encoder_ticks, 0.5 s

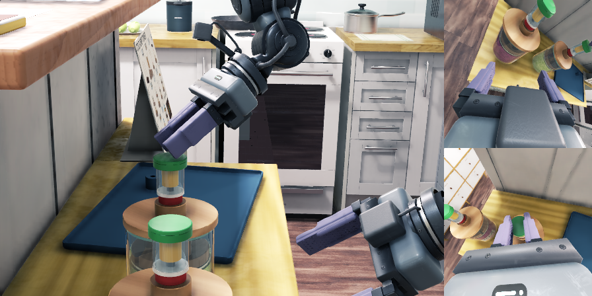R joints 93 -5 -144 113 -22 -68 -18, 413 40 260, 71 35 -61, 44 -90 0, 26. L joints -60 40 -11 121 15 -4 52, 234 281 183, 79 -22 -57, 5 -91 41, 94. Torso joints 651. Base. Camera 320 908 516, 3 -96 -29, -100 -3 1
3104,1986,407,3334,1795,1278,1841,26,1369,2505,1918,3423,2222,2006,2635,94,651,0,0,2048

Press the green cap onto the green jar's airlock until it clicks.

3067,2073,512,3448,1597,1188,1907,66,1371,2505,1917,3421,2221,2007,2635,94,652,0,0,2048
